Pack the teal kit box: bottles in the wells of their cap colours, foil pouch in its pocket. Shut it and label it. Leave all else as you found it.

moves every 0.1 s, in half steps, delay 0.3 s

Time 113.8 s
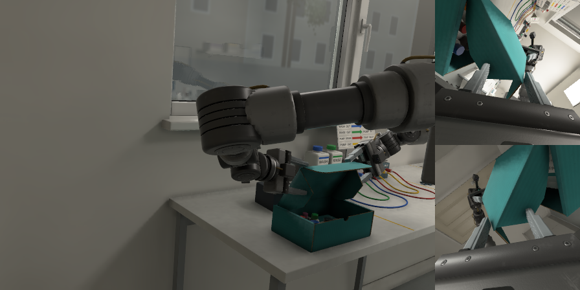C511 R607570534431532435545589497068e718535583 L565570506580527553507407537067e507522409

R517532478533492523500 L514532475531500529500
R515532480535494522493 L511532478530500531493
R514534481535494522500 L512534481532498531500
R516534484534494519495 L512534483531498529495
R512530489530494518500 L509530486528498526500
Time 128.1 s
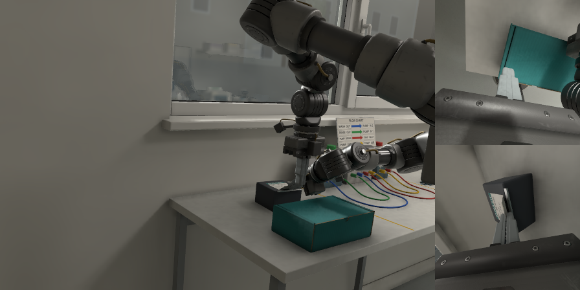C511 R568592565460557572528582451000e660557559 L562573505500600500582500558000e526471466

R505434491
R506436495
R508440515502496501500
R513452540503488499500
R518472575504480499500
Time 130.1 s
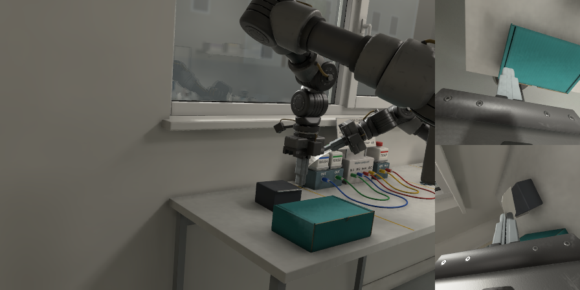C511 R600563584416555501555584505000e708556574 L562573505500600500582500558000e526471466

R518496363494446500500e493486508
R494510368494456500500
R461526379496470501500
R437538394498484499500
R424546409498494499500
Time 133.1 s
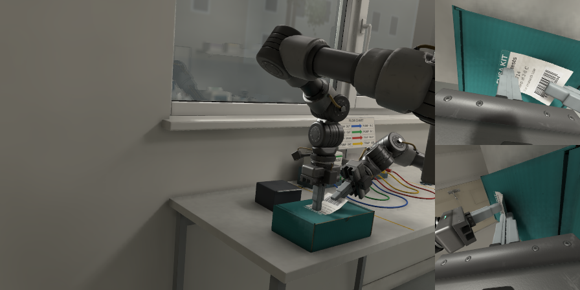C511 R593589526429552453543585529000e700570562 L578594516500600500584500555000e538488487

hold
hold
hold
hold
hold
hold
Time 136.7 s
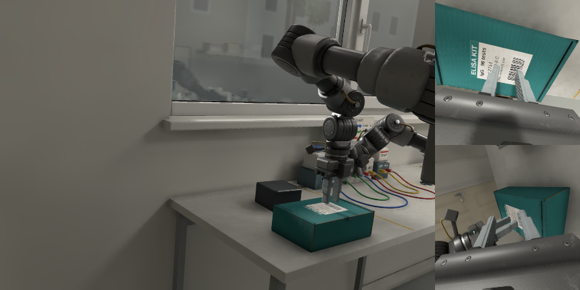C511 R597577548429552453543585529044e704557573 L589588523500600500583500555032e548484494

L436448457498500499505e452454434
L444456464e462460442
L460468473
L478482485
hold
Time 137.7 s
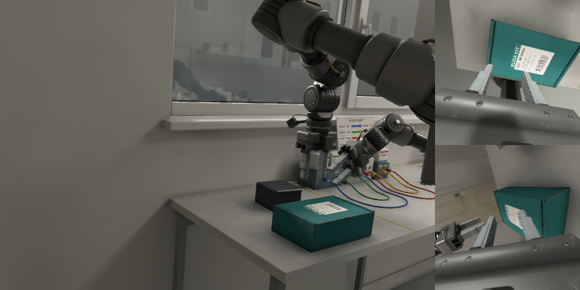C511 R597577548429552453543585529044e704557573 L571569511500600500583500555055e533469474

hold
hold
hold
hold
hold
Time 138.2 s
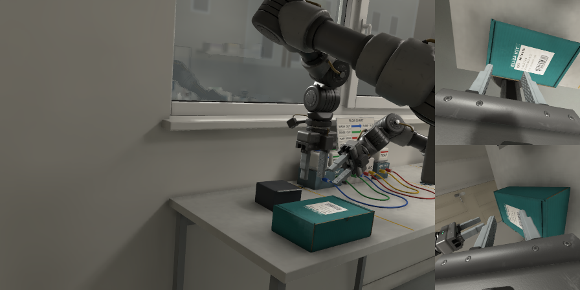C511 R597577548429552453543585529044e704557573 L571570511500600499583500555055e533469475

hold
hold
hold
hold
hold
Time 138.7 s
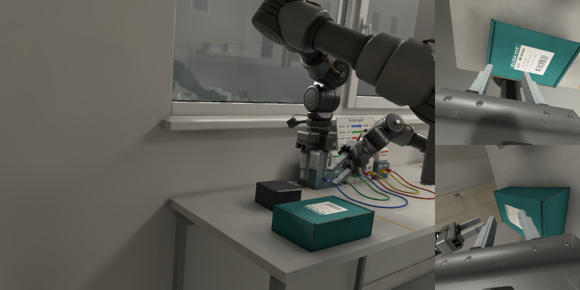C511 R597577548429552453543585529044e704557573 L571570511500600499583500555055e533469475

done
